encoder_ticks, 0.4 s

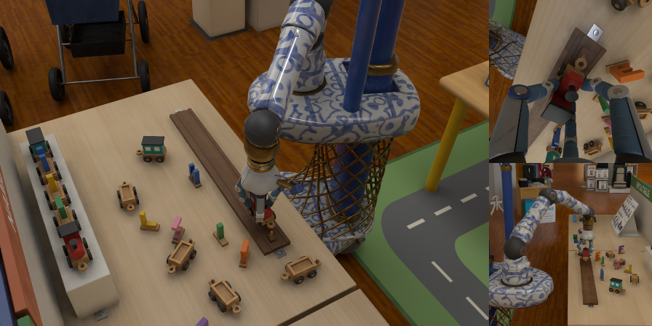R joints -79 44 -18 78 13 62 37, 267 504 897, 0 -3 -100, 92 39 -1, 37, tips 0 -28 146, 22 13 145, -22 13 146. Torso joints 504. Base. Camera 399 1272 1796, -9 -71 -70, -99 13 0
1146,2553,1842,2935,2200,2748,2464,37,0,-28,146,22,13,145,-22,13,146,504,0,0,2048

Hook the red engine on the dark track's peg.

1143,2567,1841,2920,2197,2752,2470,22,0,-21,144,22,10,145,-21,9,145,504,0,0,2048
